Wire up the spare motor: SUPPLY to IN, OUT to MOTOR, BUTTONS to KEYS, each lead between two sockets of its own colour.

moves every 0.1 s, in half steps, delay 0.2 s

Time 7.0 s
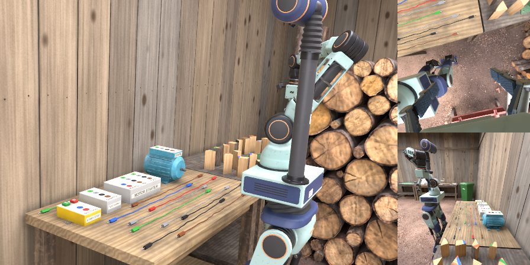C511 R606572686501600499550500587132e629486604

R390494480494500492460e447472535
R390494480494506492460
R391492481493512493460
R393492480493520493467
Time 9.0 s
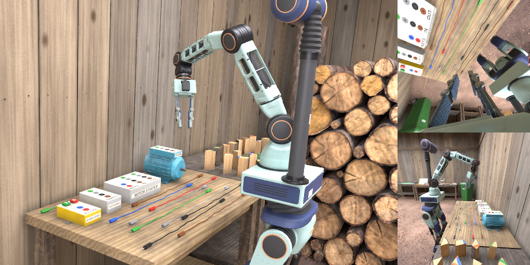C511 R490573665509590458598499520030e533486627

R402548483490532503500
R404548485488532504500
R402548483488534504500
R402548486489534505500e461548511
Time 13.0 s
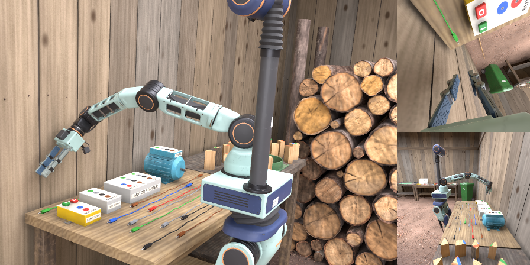C511 R361620621454571447576500435030e462540613

hold
hold
R502526503
R505556507
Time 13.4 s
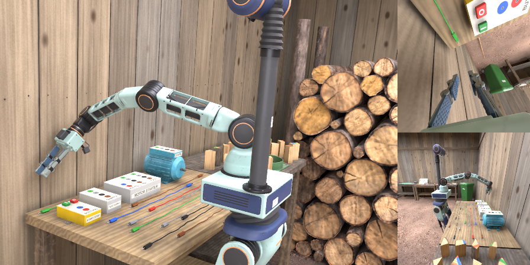C511 R362620622454571446576500435030e462540612

R502578506
R500588503
R500584500
R501576502500502500500
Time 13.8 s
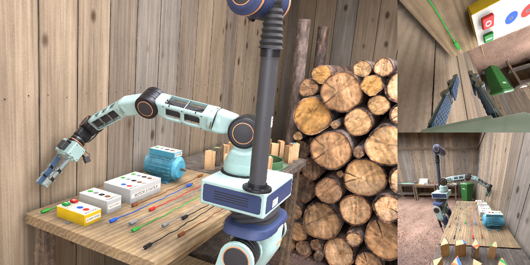C511 R362633623454571446576500435030e461546614

R500560503
R500548500
R500536500
R500524500
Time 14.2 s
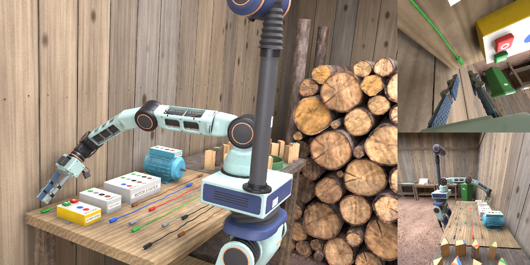C511 R362648623454571446576500434030e461559617

R500512500
hold
hold
hold
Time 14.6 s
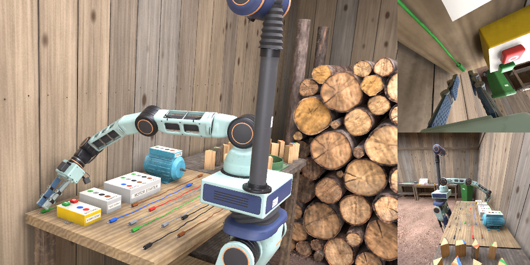C511 R362653623454571447575500434030e461564618

hold
R508502514500500500497
R516508526
R515520521
R506528508
R502522503
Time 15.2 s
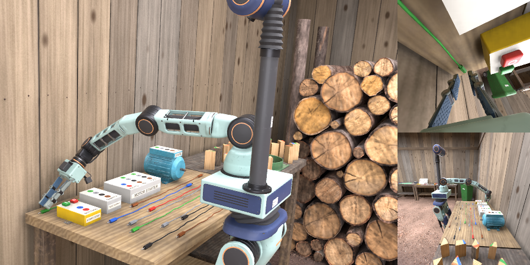C511 R364654626454571447575500434027e462564620

hold
hold
R500500500500502500480
hold
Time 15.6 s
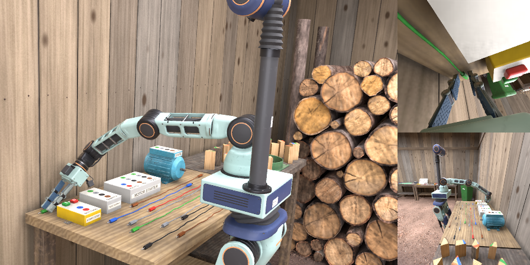C511 R365658627454571446575500434027e462567621

hold
R499500498
hold
hold
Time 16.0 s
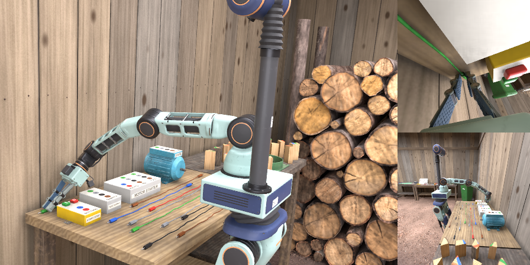C511 R365658627453571447575500434014e462566621

R500496500
R500468500e492474486
R500436500
R500408500502498499500
